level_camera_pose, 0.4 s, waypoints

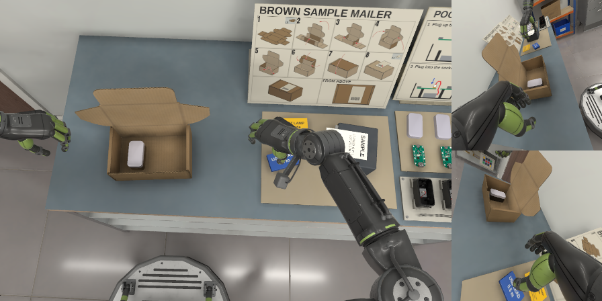R 103 870 285, 0 100 0, -74 0 67, 69, tips 15 5 124, 21 88 125, 4 89 125, -12 89 122, -26 88 110. L -423 845 278, 7 98 -16, -93 0 -38, 28, tips 15 -25 124, 21 -68 125, 4 -68 125, -12 -69 122, -27 -71 109. Base. Camera 1014, 0 95 31, 100 0 0
R526718321500600500426500567069t500500500i500500500m500500500r500500500l500500500 L394711320507598484407500462028t500500500i500500500m500500500r500500500l500500500 B500500500

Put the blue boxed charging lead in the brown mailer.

R536726321501600500462500592069t500501500l499504499 Lr500501500
